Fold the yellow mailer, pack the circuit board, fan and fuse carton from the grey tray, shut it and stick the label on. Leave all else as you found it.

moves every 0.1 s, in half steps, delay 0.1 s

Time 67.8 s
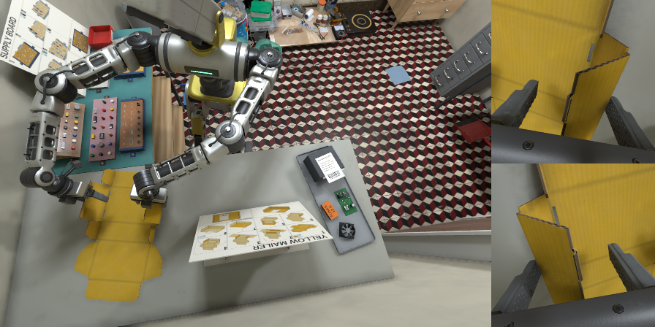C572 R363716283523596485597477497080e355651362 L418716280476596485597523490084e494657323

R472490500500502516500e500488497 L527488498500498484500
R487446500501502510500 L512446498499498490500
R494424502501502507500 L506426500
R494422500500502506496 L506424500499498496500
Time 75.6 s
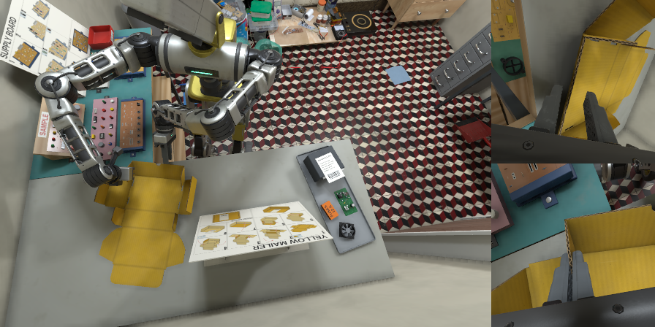C572 R387720313494594534600507498002e361646356 L426719324493572431494430429028e484646329

Re500502500 L500550453494500500500e518568487
L498540460e518558490
L498524476e513536494
L499512490498500501475e512522495
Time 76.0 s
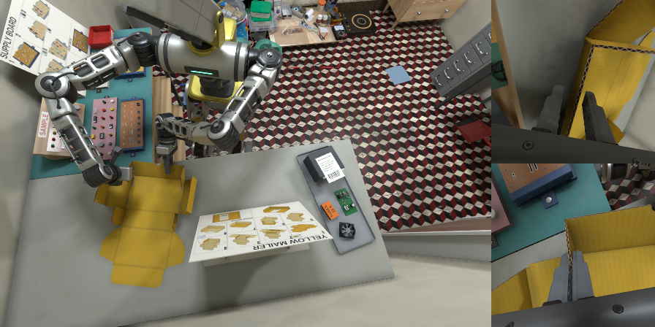C572 R387720313494594534600507498002e360646356 L426729315494570428493428431025e488659326

Le506510498
L500502500
hold
R498500501503500500520
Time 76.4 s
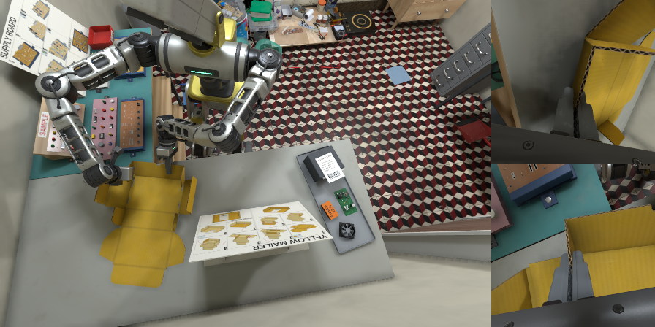C572 R387720313494594534600507498002e360646356 L426729314494569428494427431002e489662326

hold
R500500500
hold
R500496500499500498504 L500500500504500499500
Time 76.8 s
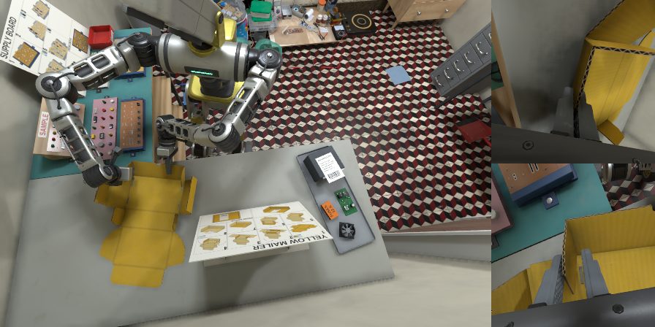C572 R387720313494594535600507498022e361646356 L426729314493568427494427432002e489662326

R498474501488508492500e479480528 L499498498512500498500
R497452497477510488507 L500498497520500499500
R497456481477488488500 L500498497522500498500
R498476463481462493507 L499500496522500498500
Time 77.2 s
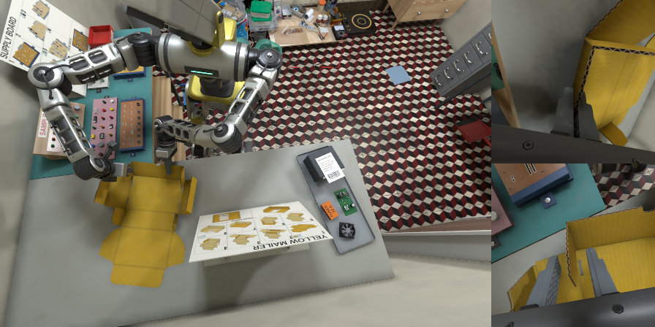C572 R387714313501597524600500494033e357643361 L426729314494574434493433426003e490661325

R499486452483448496500 L499500496522500498500
R499488452482446497507 L500500497522500498500
R499486452482446497500 L500500497522500498500
R499486452482448497506 L500500497523500499500
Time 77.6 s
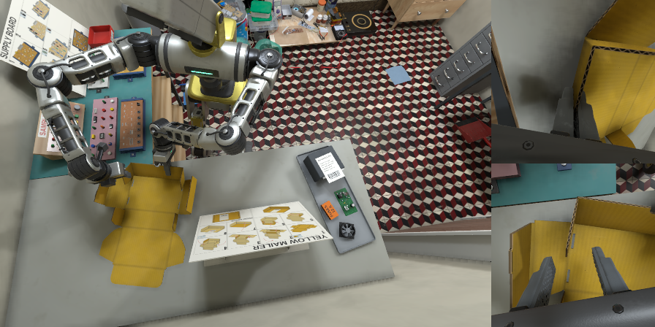C572 R386710303498599511595498531047e357642361 L425728313495583445492445417003e494661323

R501486452482448497500e506492495 L499500496523500499500
R500490453485446497509 L499500496522500498500
R495494450486446499500 L499500496520500499500
R492500447490446501509 L500500494520500499500
